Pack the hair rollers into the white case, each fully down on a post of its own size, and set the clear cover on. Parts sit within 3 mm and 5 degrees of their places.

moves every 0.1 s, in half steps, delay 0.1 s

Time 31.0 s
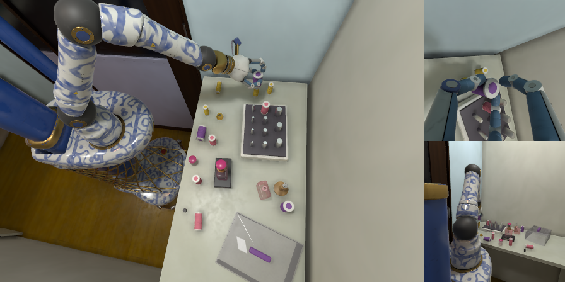C569 R529666375575563521553462425032t500474647i516510644m478515647e423575343

R562480416500518500500m505491497
R560492419500516500500
R550508428499514498500
R539522445499510498500
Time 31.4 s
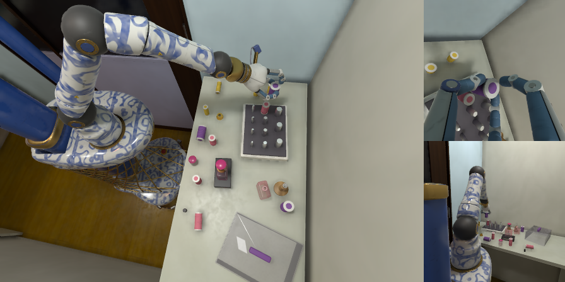C569 R543663357576564512544462419032t500473647i516510644m477515647e428579339

R522526469
R509522487500502500500
R501512498
hold
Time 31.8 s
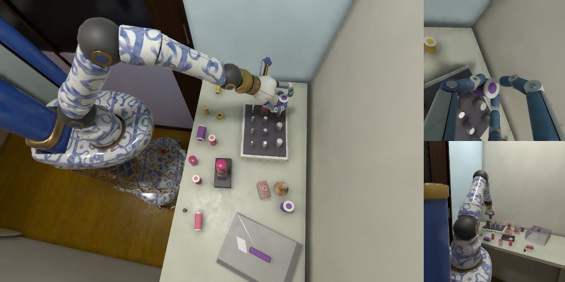C569 R547668351577563509541462417032t500473647i516510644m477515647e432582337

hold
hold
R498506499
R495512497
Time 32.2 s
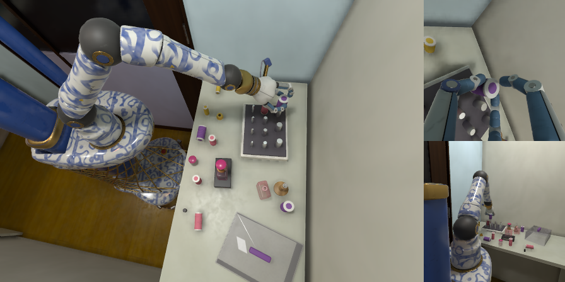C569 R547668350577563509541462417032t500473647i516510644m477515647e432582337

R495514497
R498514501
R500518500
R500524500
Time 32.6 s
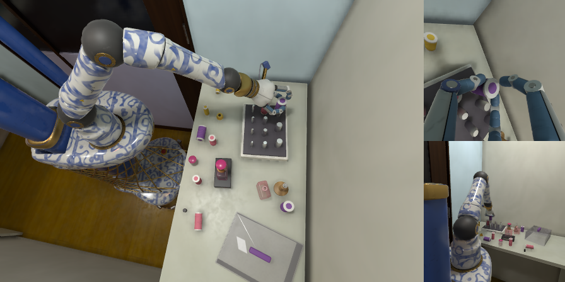C569 R546672350577563509541462417032t500473647i516510644m477515647e434584337

R500530500499500504500
R502536499498500509500t500505498m504494498
R502536501499500511500t500502499m501498499
R501532502499500511500t500499500i501500500m499500500
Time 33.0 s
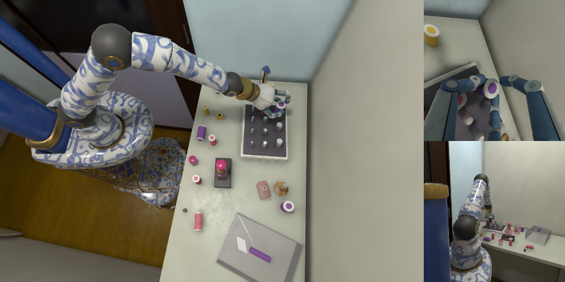C569 R547680350573567508543463417033t500473647i516510644m477515647e437587338

R500520500498500509500t500499500i501501500m499500500
R500512500t500498500i502501500m499501500
Rt500498500i503502500m498501500
R499500498t500496500i504502500m496502500
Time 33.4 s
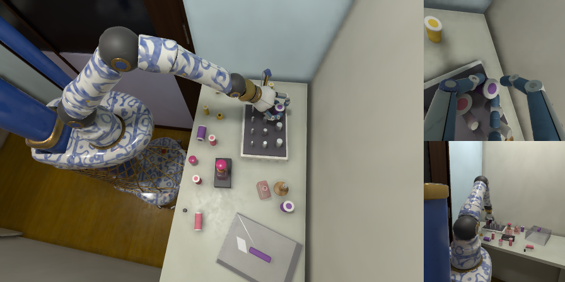C569 R547683350571570508544465418038t500470647i519511644m474517647e438589339

Rt500497500i505503501m497501500
Ri506503502m499500500
R500498500i505503502m500499500
R500488500i504502502
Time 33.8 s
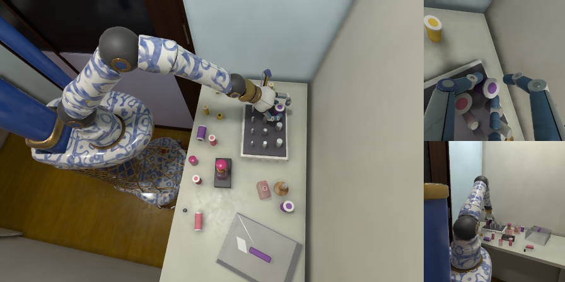C569 R547683350571570508544465418046t500468647i524514646m472517647e438589339

R499474498t500501500m501498500
R496454493502502501500
R489440484504506505500
R475434463509510510500
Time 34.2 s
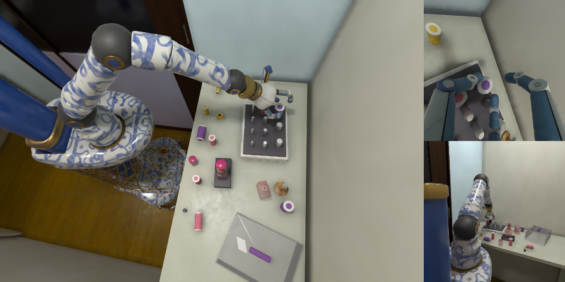C569 R545672348569572507542467416045t500469647i526515647m473515647e434584338

R459438443512516513500
R448448425515520517500
R442460421518524518500
R441470415518528520500e458468460
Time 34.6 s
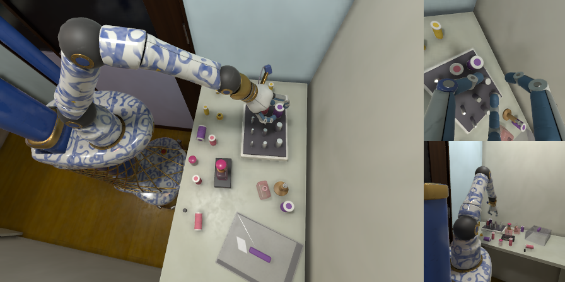C569 R535662334563578506533480408045t500469647i526515647m473515647e424575330

R438476412516528520500
R438484412516530520500
R438488412516532520500
R437492410516534518500
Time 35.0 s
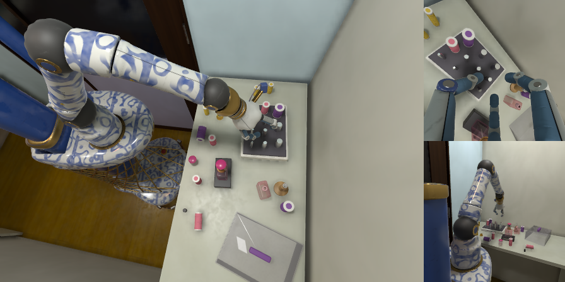C569 R521659315552585503513496401045t500469647i526515647m473515647e416570323

R437496410514534519500
R438502412514534519500
R438504412512536520500
R437506410512538520500
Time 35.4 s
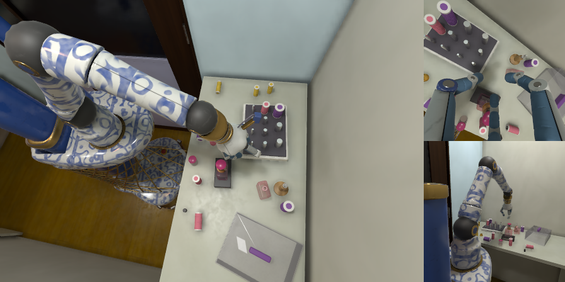C569 R505659293539592500483507402045t500469647i526515647m473515647e412568320

R438510412512540520500
R438516412509540518500
R438518413509540518500
R438522413509540518500
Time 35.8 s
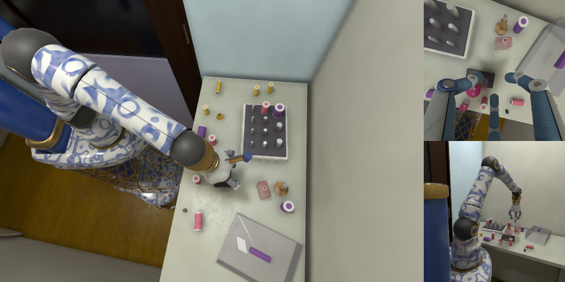C569 R491662273526597498453511412045t500469647i526515647m473515647e412569315

R441528415507538519500
R441534417507538517500
R441538417507540517500
R444546420505538517500
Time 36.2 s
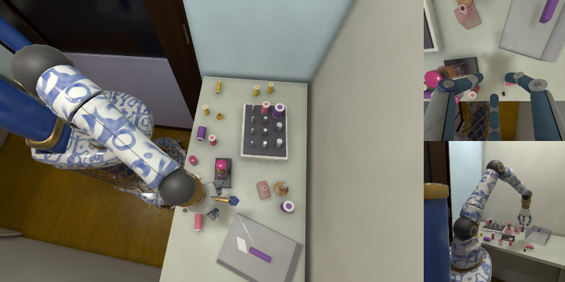C569 R479669257514599498431508428045t500469647i526515647m473515647e417573308

R448554425505536517500
R454566432504532515500
R461576442503526512500
R470574461500520508500
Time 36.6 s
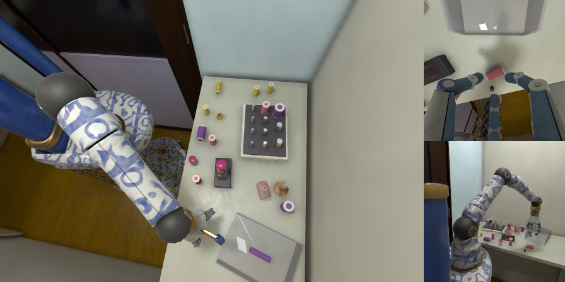C569 R468685241501600500414501449045t500469647i526515647m473515647e424583299

R483564476499512504500
R490548488
R497532497501502502500
R500514500
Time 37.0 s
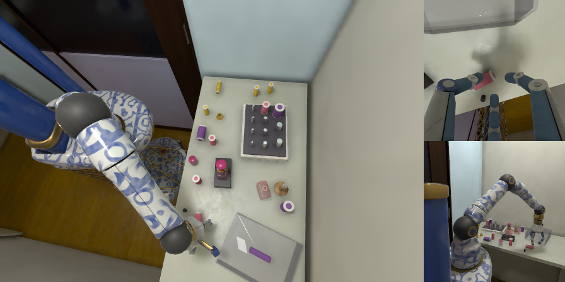C569 R466694239499600501412500452045t500469647i526515647m473515647e427589295

R501504502
hold
hold
R502514499499498498500
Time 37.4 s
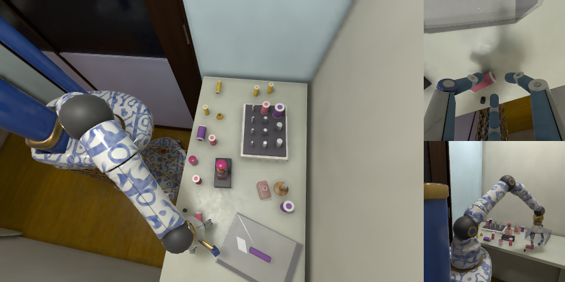C569 R466695239499600500412500452045t500469647i526515647m473515647e428589295

R502530499
R500538500
R500536500t500503500i497499500m503498500
R499522498498500499500t500503499i496498499m504498499
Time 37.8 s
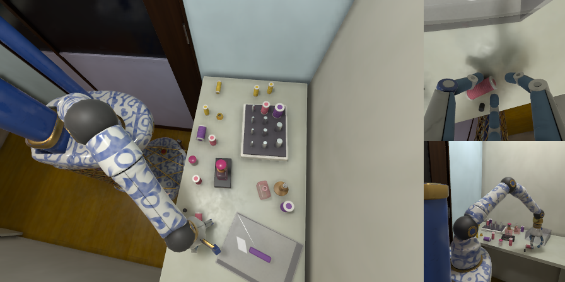C569 R467702239500600500412500452044t500470647i526515647m474515647e430592293

R500512500t500505499i493496498m507496498
R500504500t500504500i496498500m504498500
R500504500t500509501i497498501m503498501
Rt500504501i497498501m503498501
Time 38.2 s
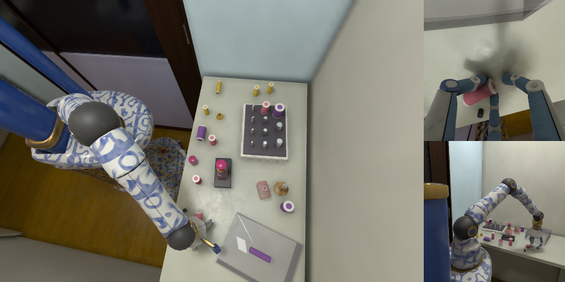C569 R467704239500600499413500452032t500476647i520512646m479512647e430593293

Rt500499500i496498500m501500500
Rt500502498i497498498m505497497
Rt500506497i495497497m507495496
R500498500t500504499i499499499m503497499
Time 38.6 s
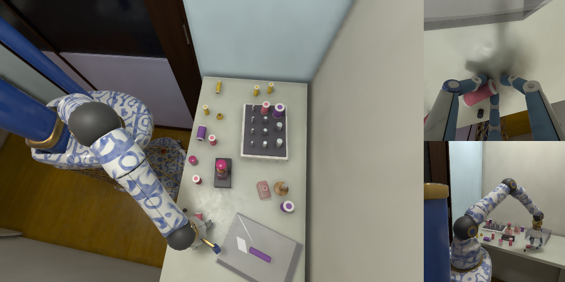C569 R467704239500600499412500452026t500477646i515509645m482512646e430593293

R500486500t500504499
R500472500m502496499
R500454500m503495498
R500436500
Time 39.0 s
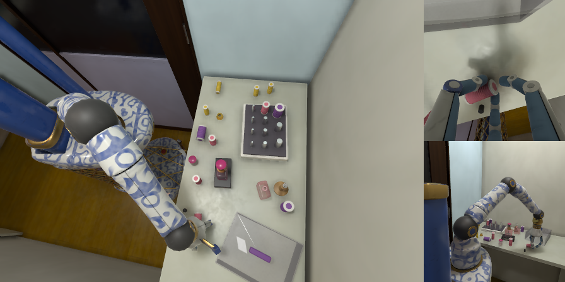C569 R467697239501600499412500452027t500477646i516509645m481512646e428590295

R502416501e471462516
R504404507499496498500
R512402521496490495500
R523408537494484493500
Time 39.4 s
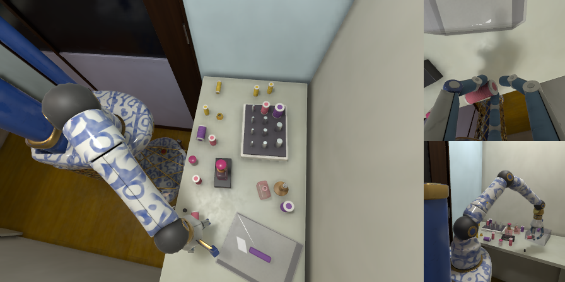C569 R468679241503600498414501448027t500477646i516509645m481512646e422580300

R535420552489474491500i499499499m504494498
R543434565485468485500t500504499i498499499
R548446576485464483500i499500500
R551456579484462482500m503495498
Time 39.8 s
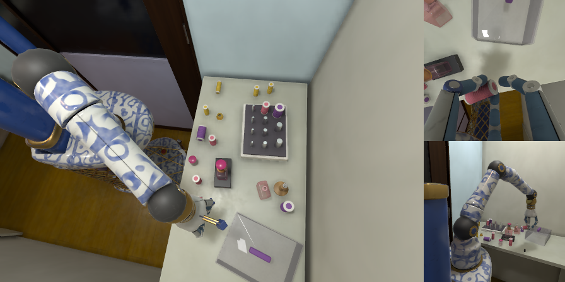C569 R479662256517598488431503428026t500477647i515509645m481512646e413570312

R554466580482462482500m503494498
R553472585482460480500t500505498i499499499m504494498
R555478586481460478500m503494498
R555484586481460478500m504494498
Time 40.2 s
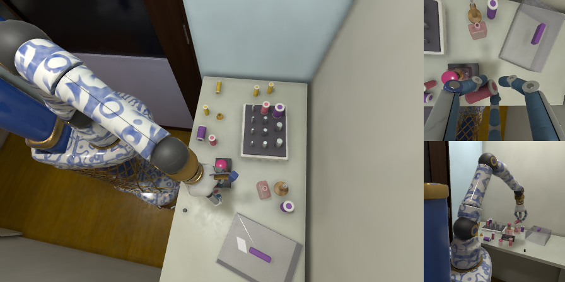C569 R490657272533593483453501412025t500477647i514508644m481512646e405565321

R555488586481460478500t500504498m503494498
R555492586483460478500t500505498m504494498
R557494586483462476500i499500500m505493497
R557498586483462476500
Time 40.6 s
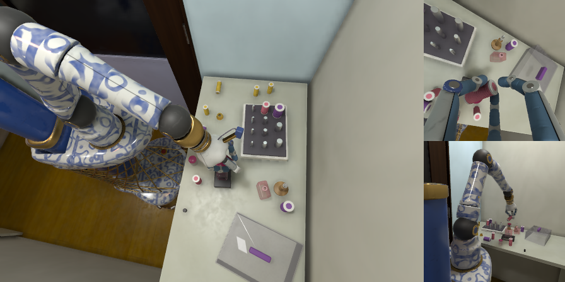C569 R504655294556581484484492402025t500477646i514508644m481512646e402563325

R557502586481464476500
R555504584483466476500
R556508588482466474500
R557510584482468474500
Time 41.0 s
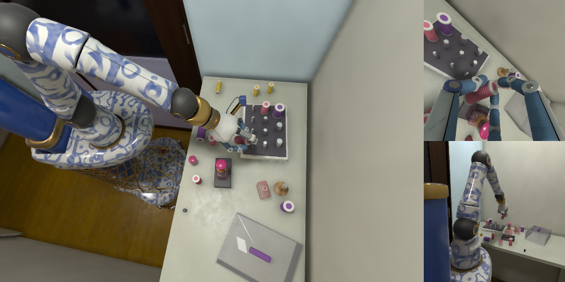C569 R515655310571570489504480402025t500477646i513508644m481512646e406564327

R557514586482470474500
R557518584484470473500
R554522580484472473500e555530520
R553526577484476473500e558536529
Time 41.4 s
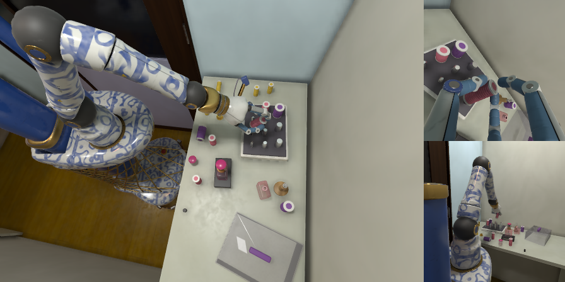C569 R530659331586551500522463409025t500477646i513508644m481512646e416569331

R546530568487480477500
R535530550491484482500
R520526528495490489500
R510522514498496492500i501500500m504494498
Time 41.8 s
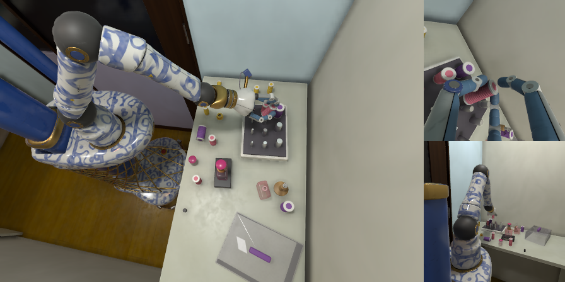C569 R536665341591541506526455414025t500477646i513508644m481512646e426577334

Rt500503499i502501501m502495499
R502504499
R499500498i502501501
hold
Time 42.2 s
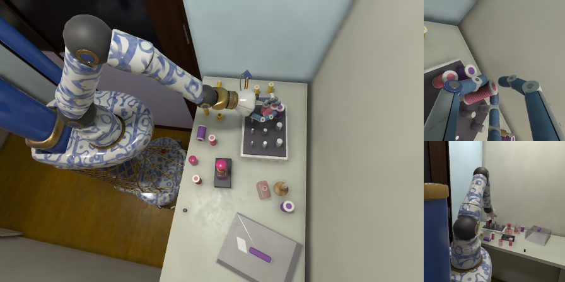C569 R536666342591540506525455414027t500477646i515509645m480511647e428578335

R499502498498500501500
R501514498
R501526498499500498500
R499528498
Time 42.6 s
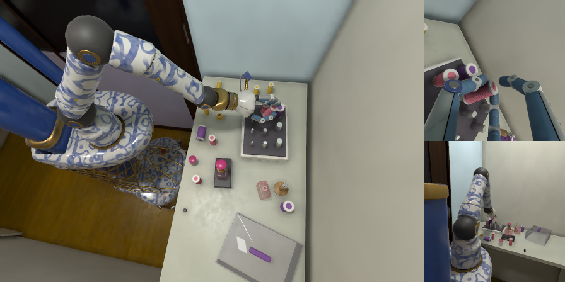C569 R537669341592540505525454415027t500477646i516509645m480511647e430580335

R499522498
R500516500m504496498
R498512501
R494508500
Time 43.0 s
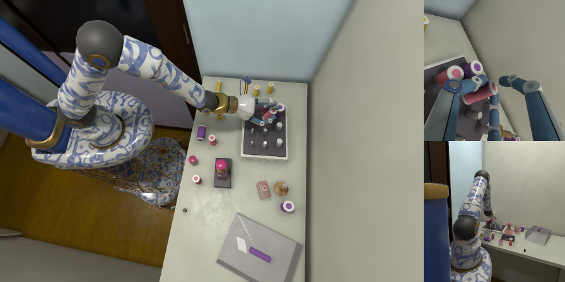C569 R536673341592540505525454415027t500477646i516509645m480511647e432582335

R487508499501500502500
R485510500500500506500
R487512499499500511500
R491516498500500521500
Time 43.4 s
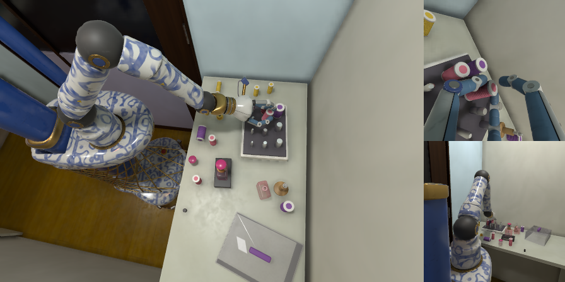C569 R534676341589545505528455415027t500477646i516509645m480511647e431581335

R496518499498500530500
R500520500497500534500
R502522501499500534500t500502499m503497498
R504520501500500529500t500501500m501499500
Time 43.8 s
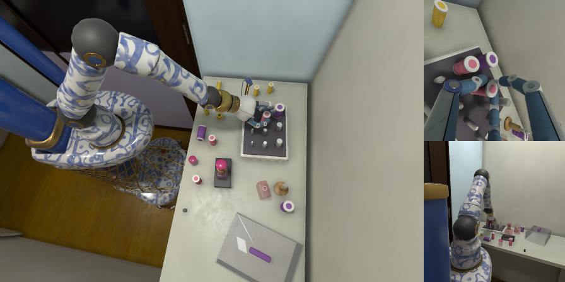C569 R533681341576565505538462415027t500477647i516509645m480512647e431581335

R502516499498500523500t500499500m499500500
R500510500t500499500i501501500m498500500
R500506500t500498500i502501500m498501500
Rt500498500i503502500m498501500
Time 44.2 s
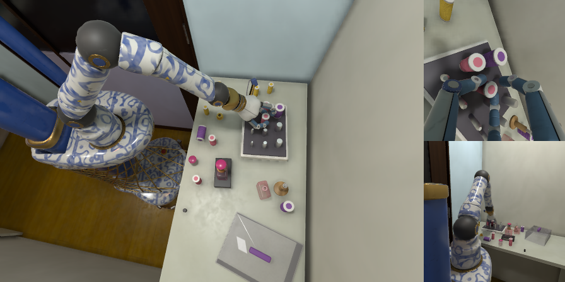C569 R533683341571571504540465416030t500475647i516510645m478512647e432582335

Rt500497500i503502500m497501500
Ri504502501m498501500
Rt500499500i504502501
R500498500i504502501
R500488500
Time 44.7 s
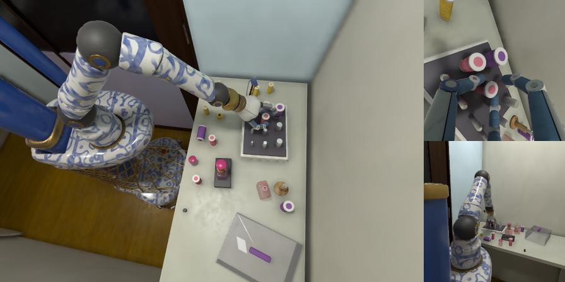C569 R533683341571571504540465416037t500472647i522512646m476514647e432582335

R500476500501502502500
R497462503505504503500
R490454509510508506500i501501501
R478462519518516512500
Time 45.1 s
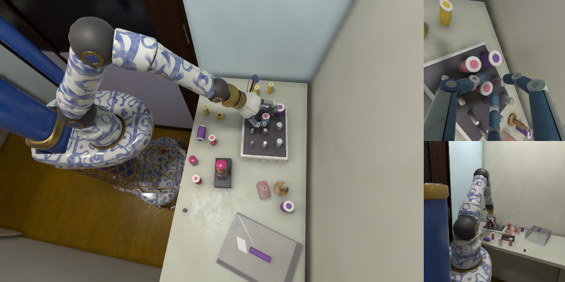C569 R533676342569572505538469413039t500472647i523513646m476514647e428578335

R467476530526526518500
R461490538531534522500
R456500542534538526500
R454510542535542528500
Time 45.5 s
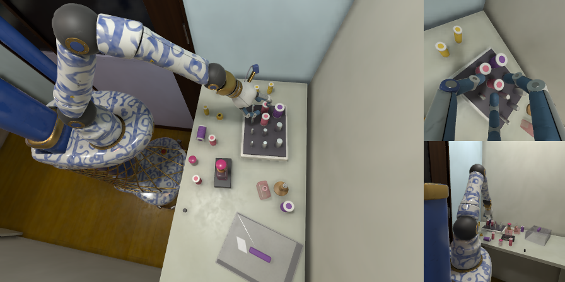C569 R522674351556582507515498401039t500472647i524514647m476514647e422574341

R454514542530542527500
R452518545527544528500
R452520545525546528500
R454522542522546527500e495506535
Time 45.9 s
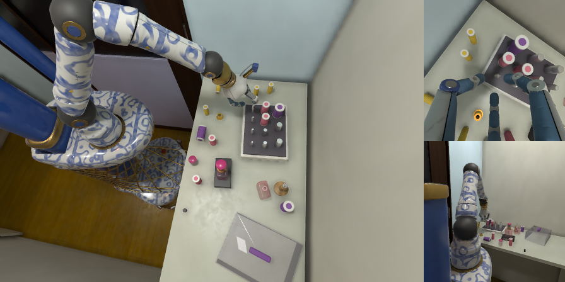C569 R513678359543590508484516403039t500472647i524514647m476514647e420574350

R454524542520546528500e498508532
R450528545516548529500e499512540
R453530547512550528500
R452530545510550528500
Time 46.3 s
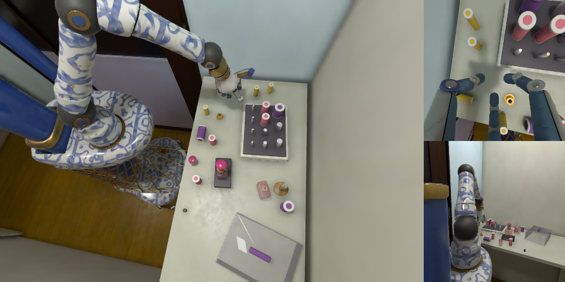C569 R500685370524597507442520421039t500472647i524514647m476514647e419577358

R450530545508550527500
R450532545503550526500
R452532545501550525500
R461528538498544521500
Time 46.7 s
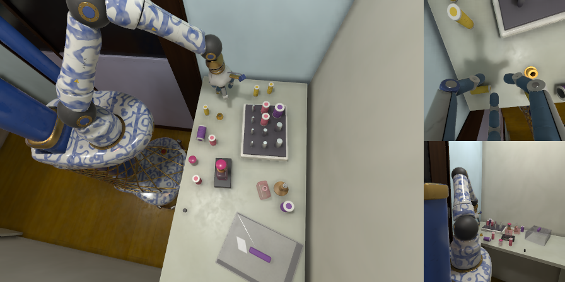C569 R490691379509600503417509446039t500472647i524514647m476514647e419582368

R467524530496536516500
R477518521497524511500
R485510515498514507500
hold
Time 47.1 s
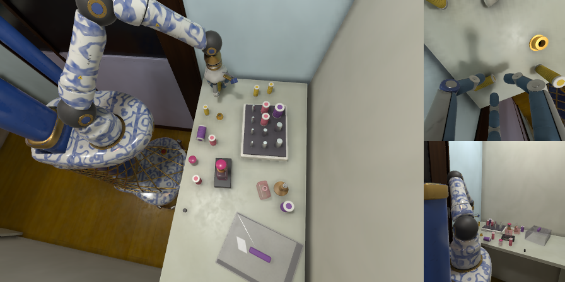C569 R485695384500600500407500463039t500472647i524514647m476514647e419586374

hold
hold
R498518501502502499500
R496534501
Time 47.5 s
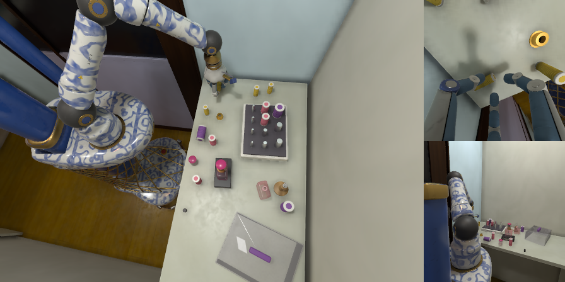C569 R484697384500600500407500464039t500472647i524514647m476514647e419586375

R496540499
R498538501t500503500i497498500m503498500
R498526501t500503499i496498499m504498499
R500514500t500505499i494496498m506497498
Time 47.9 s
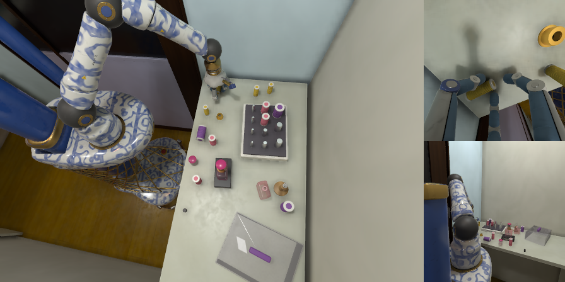C569 R484705384500600500407500464033t500475646i521512646m479512647e422590376

Rt500504500i496498500m504498500
R500502500t500504500i497498500m504498500
Rt500504501i497498501
Rt500504500i497498500m504498500
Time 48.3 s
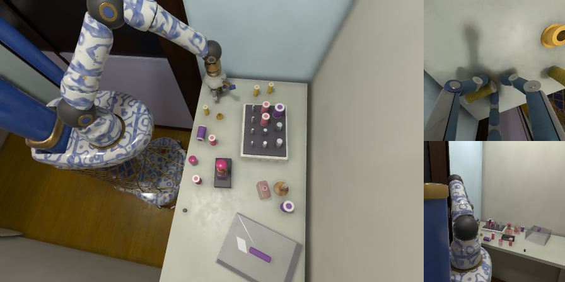C569 R484705384500600501407500464025t500479647i517510646m482510646e422590376

Rt500501500i499499500m501499500
R499502498t500503498i496498498m505496498
R499500498
R501490498t500505498i496497498m506496498
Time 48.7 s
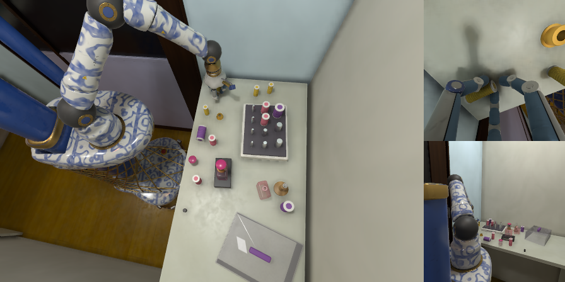C569 R484705384500600501407500464020t500480646i513508645m484510646e422590376

R503476497499498498500i497498499m505496498
R510460493502486491500
R518448484506472484500
R527446478506462477500
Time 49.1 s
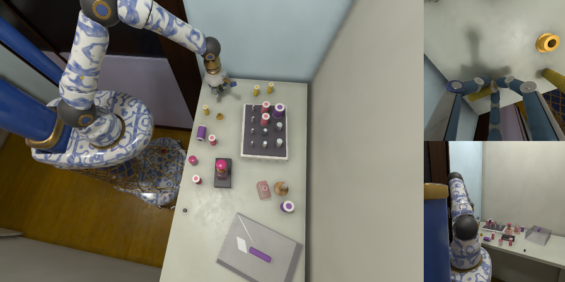C569 R486697382506600503411507455017t500481646i511506644m485511646e419584372

R532452474503458472500m503494498
R534458474500454469500
R534460474498454469500
R534462474495456468500
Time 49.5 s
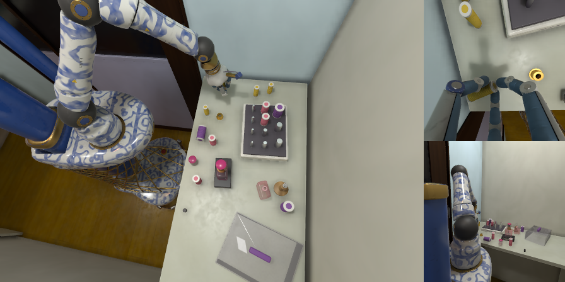C569 R495686376529595510439526425017t500481646i511506644m485510646e416576362

R532466474493458467500
R532468474488458466500
R534470474486458465500
R535472476482460466500
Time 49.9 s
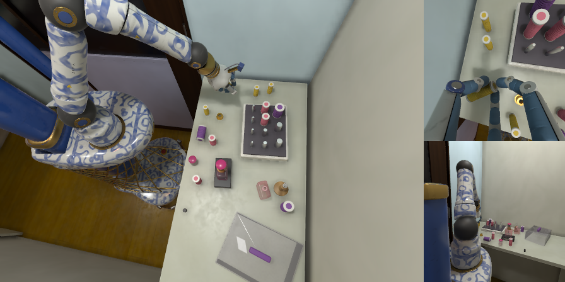C569 R502680372546588514469531410017t500481646i511506644m485510646e414571352

R533472476480462466500
R531474477478464465500
R532474474475466463500
R533476476474466466500
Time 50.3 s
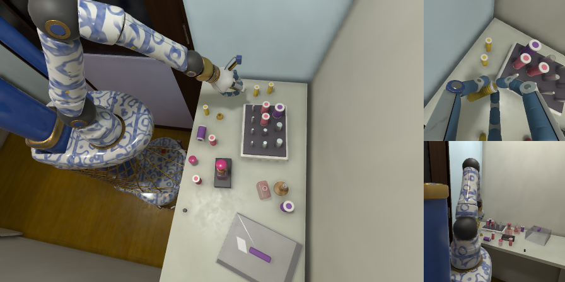C569 R511673366566573515506515401017t500481646i511506644m485510646e414569343

R533478476469468465500m503493498
R532480474467472466500
R533480476467472466500
R533482476465474464500
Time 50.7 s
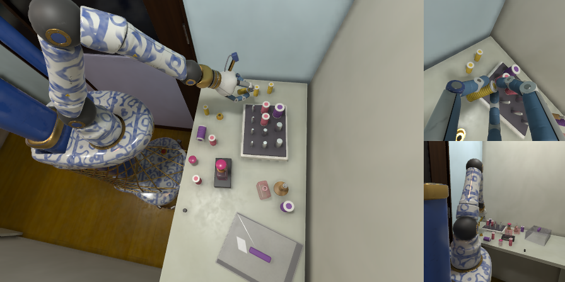C569 R518669361578560515526490404018t500481646i511506644m484509647e416570340

R533484476463478465500
R528490482467482470500
R522494483472488475500e518516520
R515500487481492483500e516514520
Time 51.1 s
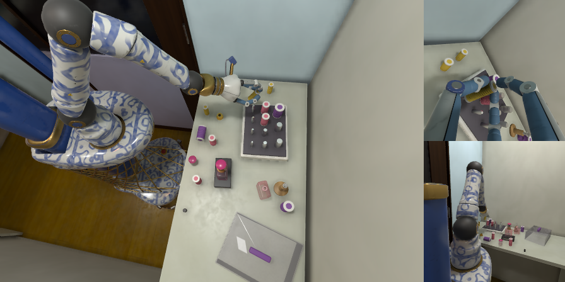C569 R525666356589543514534458416018t500481646i511506644m483509647e420573343

R509504493489496489500
R503506497495498495500
hold
hold
